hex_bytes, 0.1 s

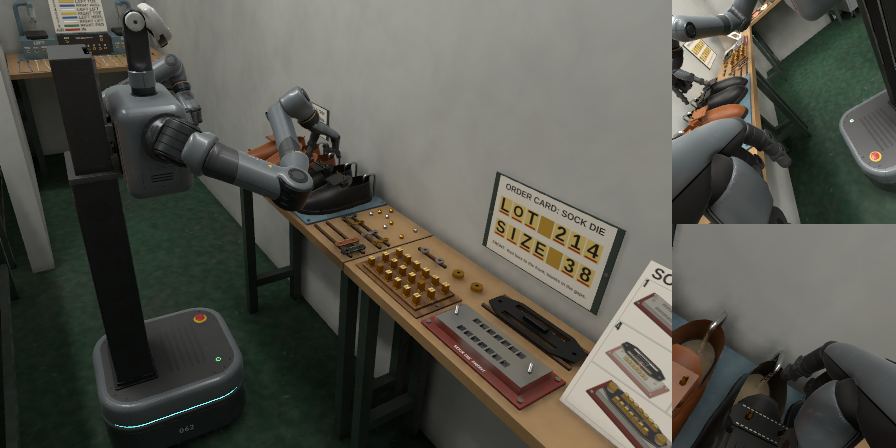R -18 594 1541, -1 100 -2, 91 2 41, 70, tips 17 -13 122, 29 104 124, 6 44 75, -13 41 67. L -528 609 1832, 2 100 1, -64 0 77, 45, tips 17 -4 124, 27 -88 125, 6 -44 75, -13 -40 66. Base. Camera 1485, 2 48 88, 100 -3 0

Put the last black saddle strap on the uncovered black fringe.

7FA7FD7C78007FF7E448E7FF82E80D8037E680880080080080080080080080080080080080088D800800800800800800800800800800800800800800800
